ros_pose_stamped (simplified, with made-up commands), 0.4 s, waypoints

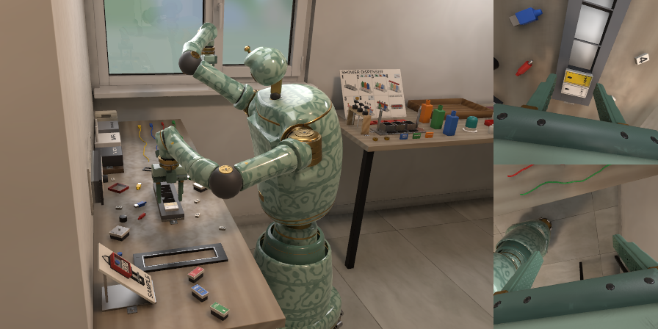R 254 -570 296, 0 0 -100, 0 -100 0, 110. L 524 95 58, 1 0 -100, -100 -1 -1, 59. Base. Camera 714 1463 789, -29 -87 -40, -95 29 5
right_pose: {position: {x: 0.2541, y: -0.5700, z: 0.2957}, orientation: {x: -1.000, y: 0.000, z: 0.001, w: 0.000}}
right_gripper: {position: 0.1100}
left_pose: {position: {x: 0.5243, y: 0.0950, z: 0.0576}, orientation: {x: -0.712, y: 0.702, z: -0.003, w: 0.002}}
left_gripper: {position: 0.0589}
base: {forward: 0.0000, left: 0.0000, turn_left: 0.000}

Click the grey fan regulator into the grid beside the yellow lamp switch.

right_pose: {position: {x: 0.2542, y: -0.5698, z: 0.2956}, orientation: {x: -1.000, y: 0.000, z: 0.000, w: 0.000}}
left_pose: {position: {x: 0.5971, y: 0.1442, z: 0.0779}, orientation: {x: -0.835, y: 0.551, z: -0.002, w: 0.002}}
